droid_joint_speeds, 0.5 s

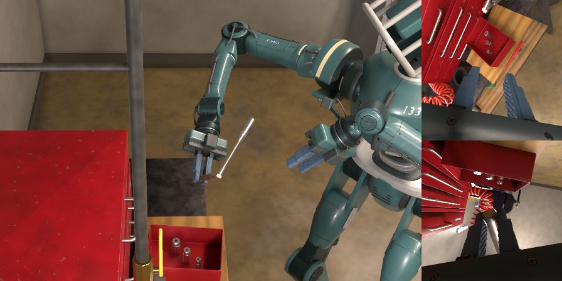R joints 68 84 -79 115 96 -16 -39, 517 -293 158, 75 52 -42, -66 64 -40, 15. L joints 109 27 -76 96 -83 71 -47, 488 -25 358, 37 -54 -76, -73 34 -60, 34. Torso joints 395. Camera 1530 588 1426, -58 -49 -65, -67 74 4

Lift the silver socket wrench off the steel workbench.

[-0.29, -0.60, 0.33, -0.28, 1.41, -0.11, -1.07, 1.00, -0.03, -0.02, -0.04, -0.02, -0.14, -0.13, 0.21, 0.69, -0.004]
